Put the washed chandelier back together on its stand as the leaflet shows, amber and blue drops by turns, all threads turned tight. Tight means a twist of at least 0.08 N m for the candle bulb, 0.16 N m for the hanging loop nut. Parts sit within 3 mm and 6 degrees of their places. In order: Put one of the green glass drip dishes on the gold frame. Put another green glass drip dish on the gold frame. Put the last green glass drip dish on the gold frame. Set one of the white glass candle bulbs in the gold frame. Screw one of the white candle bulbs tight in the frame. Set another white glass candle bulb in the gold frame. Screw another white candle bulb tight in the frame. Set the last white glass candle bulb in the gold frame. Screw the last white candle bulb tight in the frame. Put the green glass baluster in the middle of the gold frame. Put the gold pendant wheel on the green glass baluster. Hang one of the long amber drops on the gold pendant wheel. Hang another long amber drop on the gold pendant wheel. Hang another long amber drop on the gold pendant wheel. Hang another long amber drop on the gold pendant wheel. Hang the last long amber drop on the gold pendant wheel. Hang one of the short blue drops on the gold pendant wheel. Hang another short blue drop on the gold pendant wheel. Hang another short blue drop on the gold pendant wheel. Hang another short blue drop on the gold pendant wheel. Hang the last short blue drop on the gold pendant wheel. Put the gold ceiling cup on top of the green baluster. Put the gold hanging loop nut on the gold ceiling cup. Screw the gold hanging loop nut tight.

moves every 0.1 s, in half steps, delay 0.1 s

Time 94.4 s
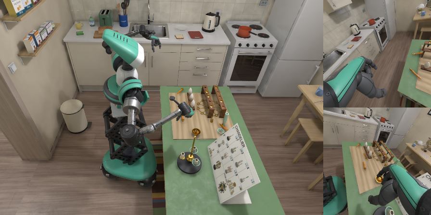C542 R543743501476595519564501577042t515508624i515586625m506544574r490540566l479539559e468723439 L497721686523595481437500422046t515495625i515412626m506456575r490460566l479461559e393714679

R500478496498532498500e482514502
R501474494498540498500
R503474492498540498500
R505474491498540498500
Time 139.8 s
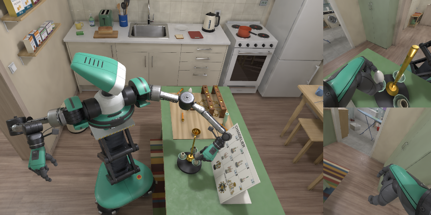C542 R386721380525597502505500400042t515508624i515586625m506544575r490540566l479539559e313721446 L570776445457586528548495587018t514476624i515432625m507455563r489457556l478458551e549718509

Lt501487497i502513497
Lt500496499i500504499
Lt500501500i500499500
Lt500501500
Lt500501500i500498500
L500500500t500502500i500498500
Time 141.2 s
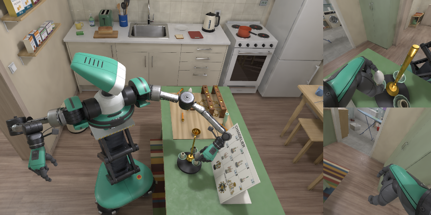C542 R386721380525597502505500400042t515508624i515586625m506544575r490540566l479539559e313721446 L571777445456586526544496589027t515482624i515425625m506456573r490460565l478461558e549718511

L522500502496470500500r500500501
L524498502494468499500
L522498502494468499500
L518500502496474500500
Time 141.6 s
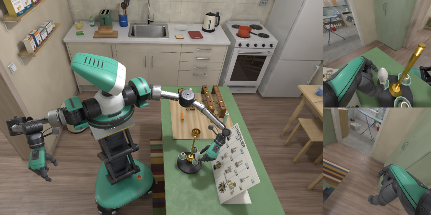C542 R386721380525597502505500400042t515508624i515586625m506544575r490540566l479539559e313721446 L575777445451586513524499597027t515482624i515425625m506456574r490460566l479461560e550719519

L512498505496482500500
L504500522498490500500
L494500540
L480500524
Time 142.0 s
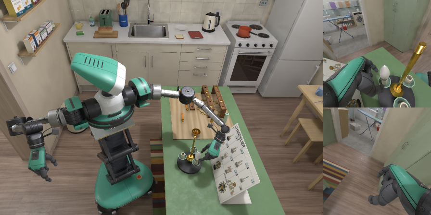C542 R386721380525597502505500400042t515508624i515586625m506544575r490540566l479539559e313721446 L576777449451587508516500599027t515482624i515425625m506456574r490460566l479461560e550719528

L464498499
L452500497
L451500507i502506500
L460498480i501508500
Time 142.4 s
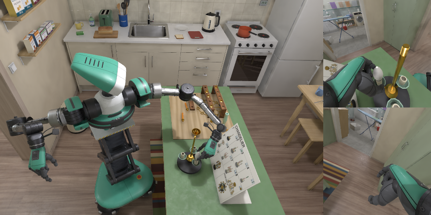C542 R386722379525597502505500400042t515508624i515586625m506544575r490540566l479539559e313721446 L569777449451587507515500599030t515482624i515419625m506456573r490460566l479461560e550718534

L469498445i501509500
L488500457
L513502489i500499500e500496474
L538498500t499497500m501500502
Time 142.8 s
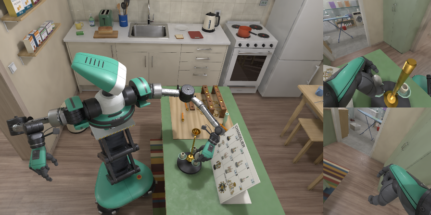C542 R386721380525597502505500400042t515508624i515586625m506544575r490540566l479539559e313721446 L568777443450586508516500599028t516484624i516427626m506457574r490460566l479461560e550718529

L543498492t499497500
L538504524t499496500
L527502557t499496500
L500500546t500499500m499500499
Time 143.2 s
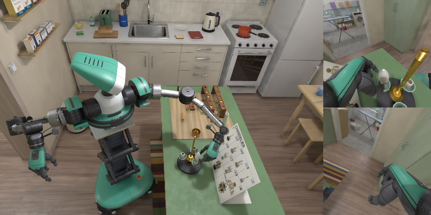C542 R386722380525597502505500400042t515508624i515586625m506544575r490540566l479539559e313720446 L575777446450586508516500599026t515481624i515425626m507457575r490460566l479461560e550719524

L471498507t500501500
L452498499
L447500505i502507500
L458498480i502510500
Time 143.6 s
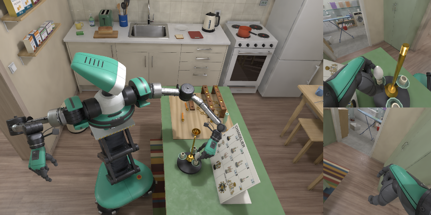C542 R386722379525597502505500400042t515508624i515586625m506544575r490540566l479539559e313720446 L569777449451587507515500599030t515482624i514418626m506457574r490460566l479461560e550718534

L471498447i502511499
L490500457i501509499m500499503
L513502489i500501500m501499503
L536500497i499497501m501500502
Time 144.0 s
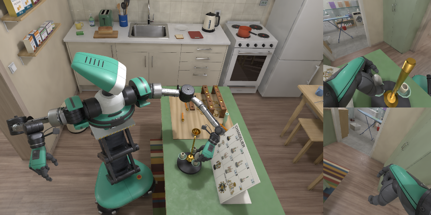C542 R386721380525597502505500400042t515508624i515586625m506544575r490540566l479539559e313720446 L568777443450586508516500599026t516484625i516428625m506456574r490460566l479461560e550719529

L543500492t499498500
L540500522t499498500m499500500e501496488
L527500559t499497500m499500500
L498498546t500499500
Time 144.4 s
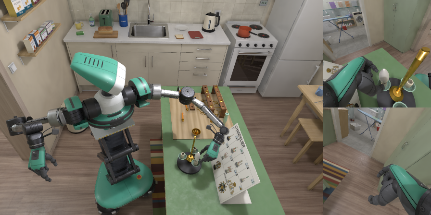C542 R386722380525597502505500400042t515508624i515586625m506544575r490540566l479539559e313721446 L576777448450586508516500599026t515482625i515425626m506457575r490460566l479461560e550719527

L469498509
L452500499i501503499
L447500505t500501500i502507499
L458498480i503511499
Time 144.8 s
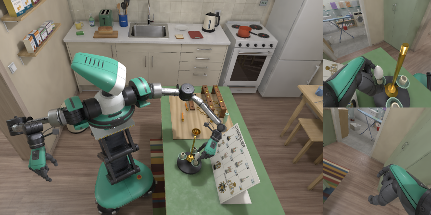C542 R386722379525597502505500400042t515508624i515586625m506544575r490540566l479539559e313721446 L569777449451587507515500599030t515481625i514417625m506457575r490460566l479461560e550718534

L473498447i502512499
L490500457i502510499m500499502
L513502489i500501500
L536498497i499497501
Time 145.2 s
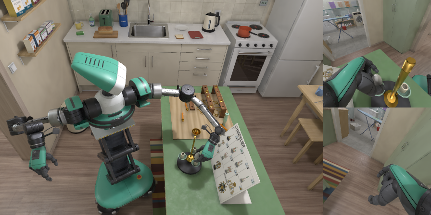C542 R386721380525597502505500400042t515508624i515586625m506544575r490540566l479539559e313721446 L568777443450586508516500599026t515483625i516429625m506457574r490460566l479461560e550719529

L542500486t500498500
L530502485
hold
hold
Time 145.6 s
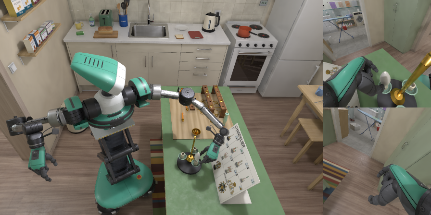C542 R386721380525597502505500400042t515508624i515586625m506544575r490540566l479539559e313721446 L574777441450586508516500599027t515482625i515425626m506456575r490460566l479461560e550720522

hold
hold
hold
hold
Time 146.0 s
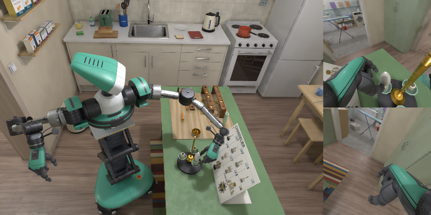C542 R386721380525597501505500400042t515508624i515586625m506544575r490540566l479539559e313721446 L574777441451587508516500599026t515482625i515425626m506456575r490460566l479461560e550720522

L500500498
hold
hold
hold
L507498533e502490524
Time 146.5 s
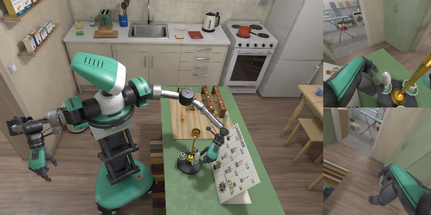C542 R386721380525597502505500400042t515508624i515586625m506544575r490540566l479539559e313721446 L574777441451587508516500599026t515482625i515425626m506456575r490460566l479461560e550720522

L511498557
L496498542
L471498505
L456500498
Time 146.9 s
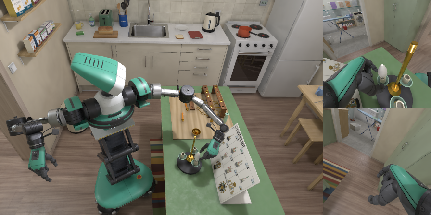C542 R386721380525597501505500400042t515508624i515586625m506544575r490540566l479539559e313721446 L574776448451587507515501599028t515481625i514422626m506456575r490460566l479461560e550718529

L451500505
L460500478i501505500
L473500445i501505499
L490500455
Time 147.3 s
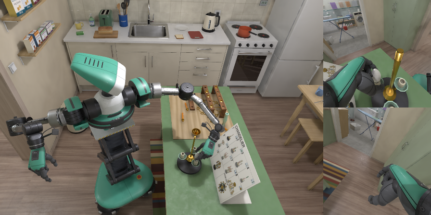C542 R386721380525597501505500400042t515508624i515586625m506544575r490540566l479539559e313721446 L567776445451587507515501599026t515481625i515425626m506457572r490460566l479461560e550718530

L517500490i500500499
L540498498t497496499i500499500
L549500493t496495499
L542500520t496493499
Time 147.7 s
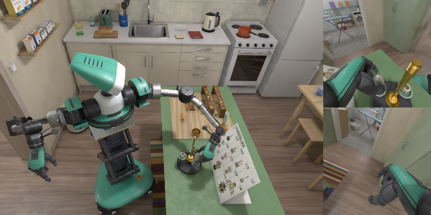C542 R385721380526597501505500400042t515508624i515586625m506544575r490540566l479539559e313721446 L570776441450587508516500599032t517487625i515425625m506456575r490460566l479461560e550719524

L527502555t497492499e499492532
L498498544t500498500
L471496509t501501500
L454498500
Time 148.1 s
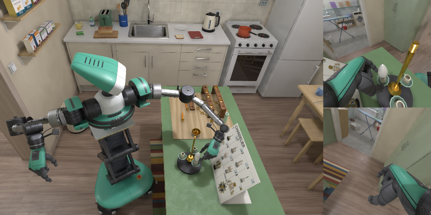C542 R386721380525597501505500400042t515508624i515586625m506544575r490540566l479539559e313720446 L574776448451587507516501599025t514480624i515423625m506456575r490460566l479461560e550718529

L453500506
L462500476
L473500443i500505500
L490502455
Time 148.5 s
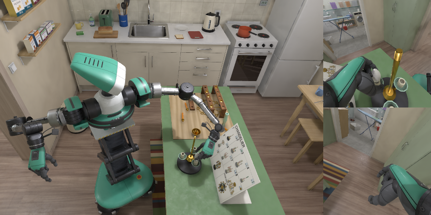C542 R386721380525597502505500400042t515508624i515586625m506544575r490540566l479539559e313720446 L567776445450587507515501599026t515481624i515424625m506457572r490460566l479461560e550718530

L519500492i500500501
L542498498i500499500
L547500490t497495500
L540502520t497494500
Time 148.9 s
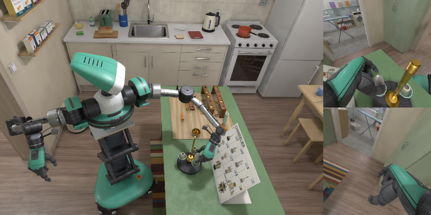C542 R385721380526597501505500400042t515508624i515586625m506544575r490540566l479539559e313720446 L570776441450587508516500599031t517487625i515425626m506456575r490460566l479461560e550719523

L527500555t497493500
L500498546t499498500e500490544
L471498509t501501500e500486526
L454498498t501502500e497492532
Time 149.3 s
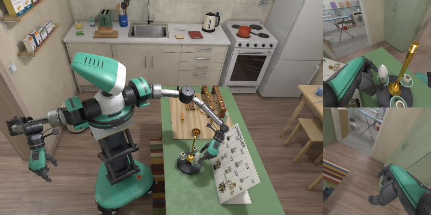C542 R386721380525597502505500400042t515508624i515586625m506544575r490540566l479539559e313721446 L574776448451587507515501599026t514480625i514423625m506456575r490460566l479461560e550718529

L451500503i501504500e496498538
L462502476e500498502
L475500443i500505500e502500462
L490500455
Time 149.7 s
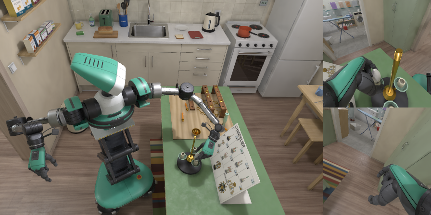C542 R386721380525597501505500400042t515508624i515586625m506544575r490540566l479539559e313721446 L567776445450587507515501599026t515482625i515424625m506457572r490460566l479461560e550717530

L519500492i499500500
L540498498t498495499i500499500
L546500484t497495499
L532502481t497494499
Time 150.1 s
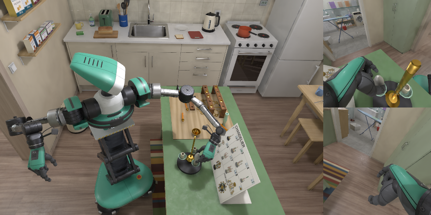C542 R385721380526597501505500400042t515508624i515586625m506544575r490540566l479539559e313721446 L570776441450587508516500599031t517487625i515425625m506456574r490460566l479461560e550719523

Lt497492499
hold
Lt500496500
hold
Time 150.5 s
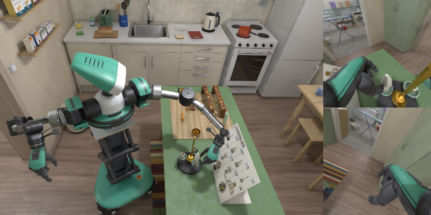C542 R386721380525597502505500400042t515508624i515586625m506544575r490540566l479539559e313721446 L573776439450587508516500599026t512481624i515425625m506456575r490460566l479461560e550719521

Lt503497500
hold
Lt504498500
hold
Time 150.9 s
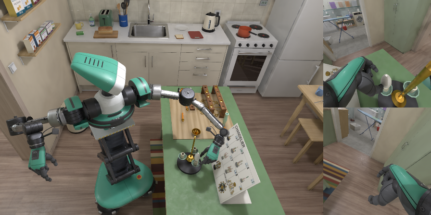C542 R386721380525597502505500400042t515508624i515586625m506544575r490540566l479539559e313721446 L573776439451587508516500599025t513481624i515425625m506456575r490460566l479461560e550719521

L504498520
L513498557t504498500
L506500563
L483500527t500502500
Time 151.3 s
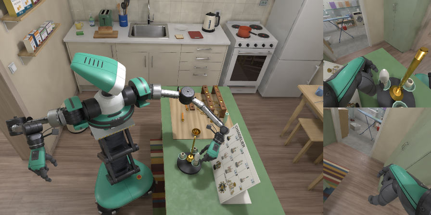C542 R386721380525597502505500400042t515508624i515586625m506544575r490540566l479539559e313721446 L575776447451587508516500599024t517479624i515425625m506456575r490460566l479461560e550719528

L464500499
L451500503t498503500
L456500494i501504500
L466500457t499501500i501505500e502494478
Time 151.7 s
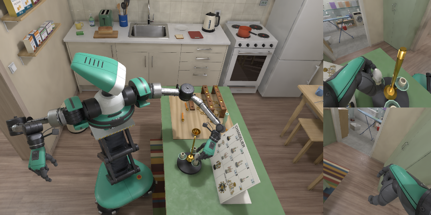C542 R386722380525597502505500400042t515508624i515586625m506544575r490540566l479539559e313721446 L568776447451587507515500599028t515482624i515422626m506456574r490460566l479461560e550718534

L481500444i501505500m500500501
L503502472i500501500
L532500497i499499500
L547500492t497495500
